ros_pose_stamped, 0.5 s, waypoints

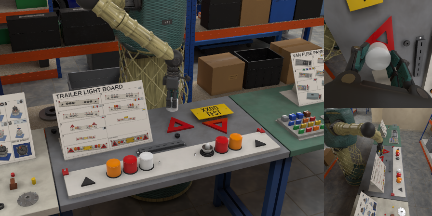R 571 -116 135, -1 0 -100, 87 -50 -1, 57. Base. Camera 2150 -791 1058, -81 32 -49, 36 93 1
pose: {position: {x: 0.5708, y: -0.1164, z: 0.1354}, orientation: {x: -0.865, y: -0.502, z: 0.005, w: 0.000}}
gripper: {position: 0.0565}
base: {forward: 0.0000, left: 0.0000, turn_left: 0.000}

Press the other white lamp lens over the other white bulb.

pose: {position: {x: 0.7527, y: -0.1029, z: 0.1444}, orientation: {x: -0.784, y: -0.621, z: -0.004, w: -0.001}}
gripper: {position: 0.0448}
base: {forward: 0.0001, left: 0.0000, turn_left: 0.000}
